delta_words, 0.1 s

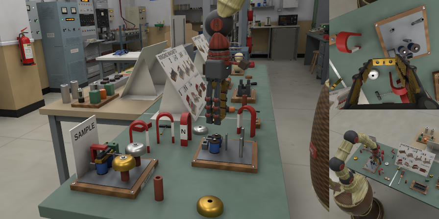R 158 301 866, 1 100 2, -54 2 -84, 65. Base. Camera 400, -1 31 95, 100 5 0

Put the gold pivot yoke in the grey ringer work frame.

R left 16 down 1 near 58 tipnear 1 ccw 10 close 9 B500500500
